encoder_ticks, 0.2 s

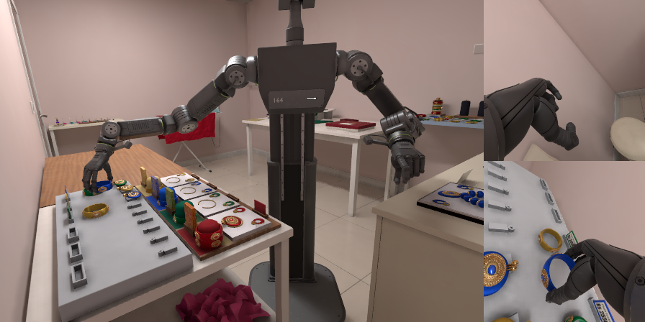R joints -26 48 51 68 75 -62 -46, 277 -695 61, 0 0 -100, 99 -16 0, 69, tips 13 -1 104, 18 81 105, 3 81 105, -11 77 102, -24 77 91. L joints -11 43 -10 131 13 -51 31, 454 230 124, 37 -6 -93, -91 16 -37, 32, tips 13 -9 91, 13 -70 92, 6 -37 62, -8 -34 55, -18 -33 49. Torso joints 813. Base. Camera 1123 -86 378, -96 -12 -27, -11 99 -5
1753,2599,2624,2822,2904,1338,1524,69,13,-1,104,18,81,105,3,81,105,-11,77,102,-24,77,91,1918,2537,1935,3540,2195,1473,2399,32,13,-9,91,13,-70,92,6,-37,62,-8,-34,55,-18,-33,49,813,0,0,2048

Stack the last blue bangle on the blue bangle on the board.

1645,2506,2683,3062,2866,1308,1642,55,13,17,105,17,71,106,4,77,105,-10,74,102,-24,77,91,1917,2537,1935,3540,2196,1473,2399,31,13,-9,91,13,-70,92,6,-37,63,-8,-34,55,-18,-33,49,813,0,0,2048
